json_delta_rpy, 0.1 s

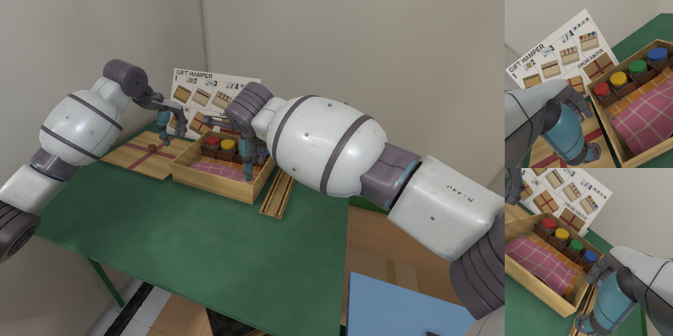R 864 -31 951, -2 0 -100, 100 4 -2, 66, tips 21 15 153, 30 101 154, 6 101 155. L 951 285 947, -4 0 -100, -99 10 4, 53, tips 21 -22 153, 30 -95 155, 6 -95 155. Base. Camera 312 -190 1376, 77 22 -60, 29 -96 1

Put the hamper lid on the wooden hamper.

{"right": {"position": {"x": -10.0, "y": -12.2, "z": 1.1}, "rotation": {"roll": -0.3, "pitch": -0.3, "yaw": 1.6}, "grip": 0.71, "thumb": {"thumb_x": -0.1, "thumb_y": -3.9, "thumb_z": 0.0}, "index": {"index_x": 0.0, "index_y": 3.1, "index_z": 0.0}, "middle": {"middle_x": 0.0, "middle_y": 4.3, "middle_z": 0.0}}, "left": {"position": {"x": 6.4, "y": 17.6, "z": 0.3}, "rotation": {"roll": 0.3, "pitch": -0.8, "yaw": -0.1}}}
